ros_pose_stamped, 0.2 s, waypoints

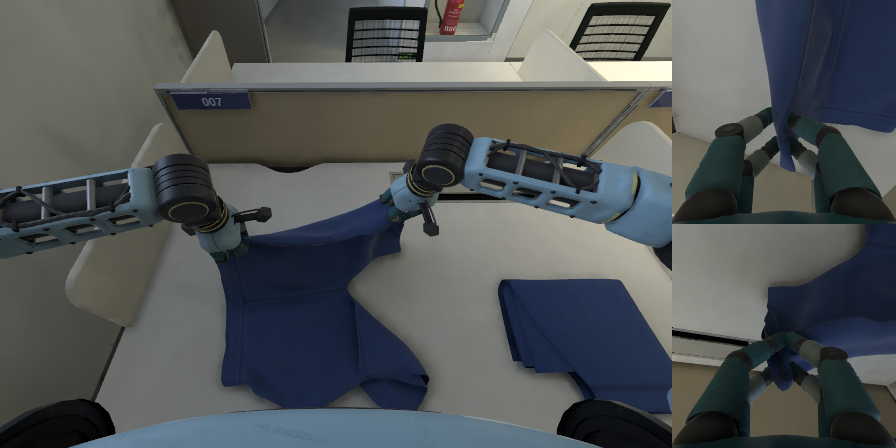R 496 -139 933, 30 7 -95, -24 97 0, 0, tips 19 -2 131, 19 6 132, -19 8 130, -19 -9 130. L 408 202 932, 21 4 -98, -96 -20 -21, 0, tips 19 -1 129, 19 -14 134, -19 -8 133, -19 8 133. Base. Head 0 55. Camera 126 0 1412, 57 0 -82, 0 -100 0
right_pose: {position: {x: 0.4964, y: -0.1386, z: 0.9332}, orientation: {x: -0.117, y: 0.981, z: 0.018, w: 0.156}}
right_gripper: {position: 0.0000}
right_thumb: {thumb_x: 0.0186, thumb_y: -0.0024, thumb_z: 0.1311}
right_index: {index_x: 0.0186, index_y: 0.0064, index_z: 0.1324}
right_middle: {middle_x: -0.0186, middle_y: 0.0080, middle_z: 0.1296}
right_ring: {ring_x: -0.0186, ring_y: -0.0090, ring_z: 0.1299}
left_pose: {position: {x: 0.4078, y: 0.2022, z: 0.9322}, orientation: {x: -0.771, y: 0.628, z: -0.066, w: 0.082}}
left_gripper: {position: 0.0000}
left_thumb: {thumb_x: 0.0187, thumb_y: -0.0011, thumb_z: 0.1290}
left_index: {index_x: 0.0186, index_y: -0.0137, index_z: 0.1343}
left_middle: {middle_x: -0.0186, middle_y: -0.0079, middle_z: 0.1328}
left_ring: {ring_x: -0.0186, ring_y: 0.0078, ring_z: 0.1325}
base: {forward: 0.0000, left: 0.0000, turn_left: 0.000}
head: {pan: 0.000, tilt: 0.962}

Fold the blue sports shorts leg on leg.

right_pose: {position: {x: 0.4964, y: -0.1385, z: 0.9326}, orientation: {x: -0.117, y: 0.981, z: 0.018, w: 0.155}}
right_gripper: {position: 0.0001}
right_thumb: {thumb_x: 0.0186, thumb_y: 0.0266, thumb_z: 0.1099}
right_index: {index_x: 0.0186, index_y: -0.0357, index_z: 0.0954}
right_middle: {middle_x: -0.0186, middle_y: -0.0284, middle_z: 0.1005}
right_ring: {ring_x: -0.0186, ring_y: 0.0283, ring_z: 0.1015}
left_pose: {position: {x: 0.4077, y: 0.2013, z: 0.9316}, orientation: {x: -0.772, y: 0.628, z: -0.065, w: 0.082}}
left_thumb: {thumb_x: 0.0186, thumb_y: -0.0260, thumb_z: 0.1111}
left_index: {index_x: 0.0186, index_y: 0.0351, index_z: 0.0949}
left_middle: {middle_x: -0.0186, middle_y: 0.0350, middle_z: 0.0962}
left_ring: {ring_x: -0.0186, ring_y: -0.0348, ring_z: 0.0961}
base: {forward: 0.0002, left: 0.0000, turn_left: 0.000}
head: {pan: 0.000, tilt: 0.960}
